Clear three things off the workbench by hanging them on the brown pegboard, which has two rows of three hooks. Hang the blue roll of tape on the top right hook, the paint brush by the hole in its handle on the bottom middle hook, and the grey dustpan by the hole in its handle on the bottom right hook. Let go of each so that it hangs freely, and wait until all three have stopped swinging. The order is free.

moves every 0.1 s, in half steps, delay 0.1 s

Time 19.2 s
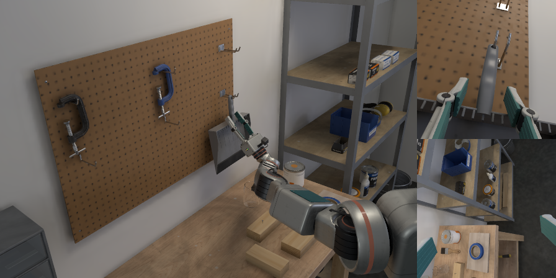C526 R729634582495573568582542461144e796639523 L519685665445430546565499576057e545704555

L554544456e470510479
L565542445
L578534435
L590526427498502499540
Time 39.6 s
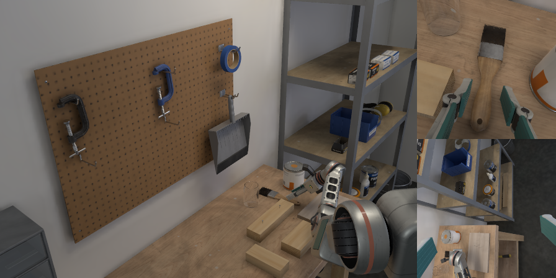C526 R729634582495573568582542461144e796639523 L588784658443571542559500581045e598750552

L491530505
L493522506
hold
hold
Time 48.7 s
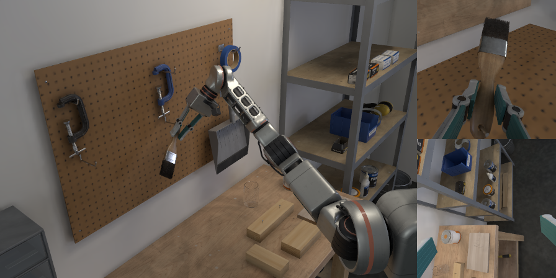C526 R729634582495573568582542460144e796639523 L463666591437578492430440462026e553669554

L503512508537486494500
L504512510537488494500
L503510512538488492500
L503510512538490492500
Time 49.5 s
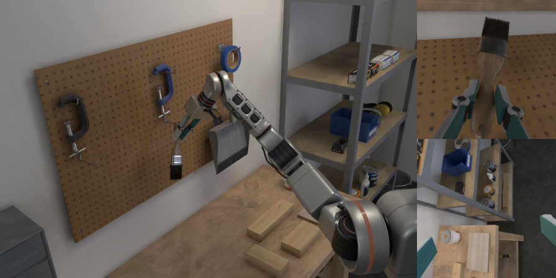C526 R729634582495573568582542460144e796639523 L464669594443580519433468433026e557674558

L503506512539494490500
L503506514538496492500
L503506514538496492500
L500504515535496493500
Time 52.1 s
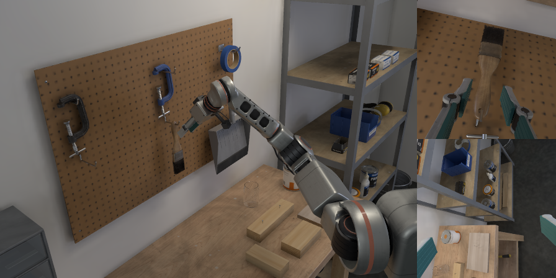C526 R729634582495573568582542460144e796639523 L473662591448573545435500424045e568673562

L600466412
L601466411
L587474424
L555484452
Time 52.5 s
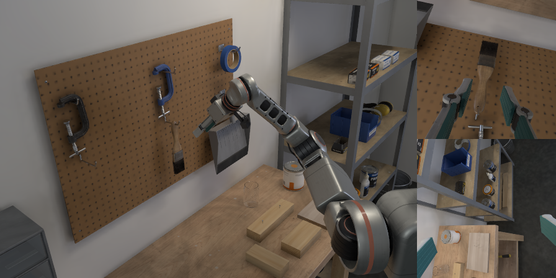C526 R729634582495573568582542460144e796639523 L489656577447572545435500424045e580669563

L525494478
hold
hold
hold
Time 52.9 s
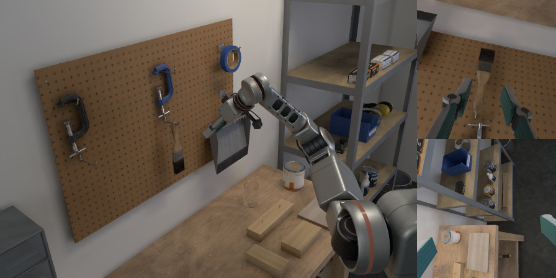C526 R729634582495573568582542460144e796639523 L496654571448573545435500424045e585667563

hold
hold
hold
hold
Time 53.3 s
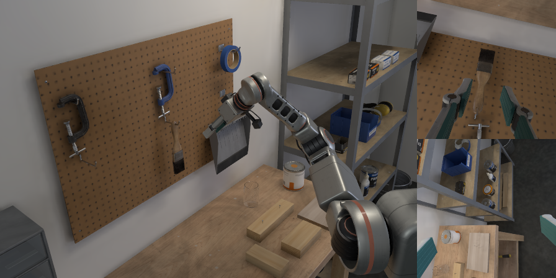C526 R729634582495573568582542461144e796639523 L496654571448573544435500424045e585667563

hold
hold
hold
hold
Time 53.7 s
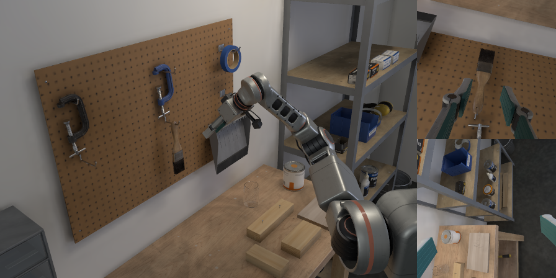C526 R729634582495573568582542461144e796639523 L496655571448573544435500424045e585667563

hold
hold
hold
hold
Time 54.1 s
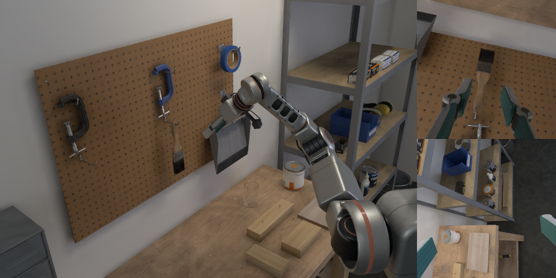C526 R729634582495573568582542461144e796639523 L496655571448573544435500424045e585667563

hold
hold
hold
hold
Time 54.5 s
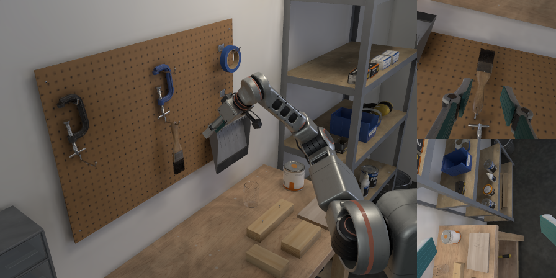C526 R729634582495573568582542461144e796639523 L495655571448573544435500424045e585667563

hold
hold
hold
hold
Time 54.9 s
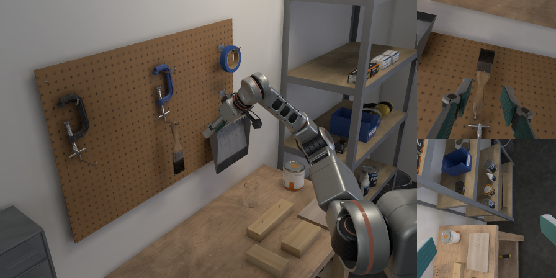C526 R729634582495573568582542461144e796639523 L495655571448573544435500424045e585667563

hold
hold
hold
hold
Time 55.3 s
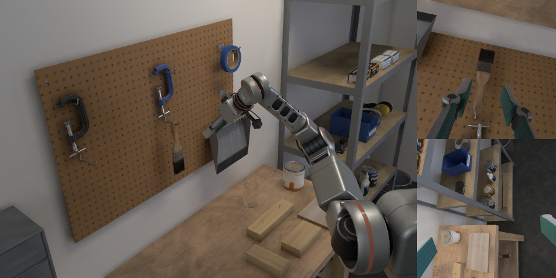C526 R729634582495573568582542461144e796639523 L495655571448573544435500424045e585667563

hold
hold
hold
hold
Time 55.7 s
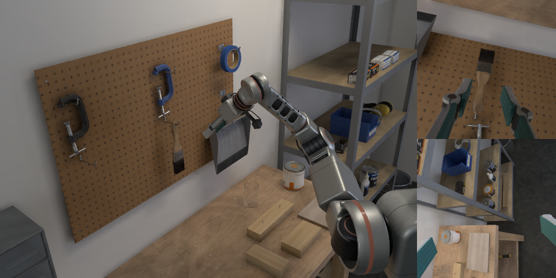C526 R729634582495573568582542461144e796639523 L496655571448573544435500424045e585667563

hold
hold
hold
hold
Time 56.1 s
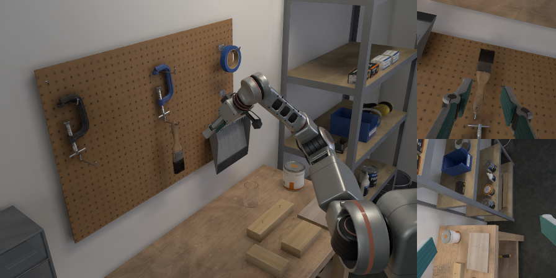C526 R729634582495573568582542461144e796639523 L496655571448573544435500424045e585667563

done
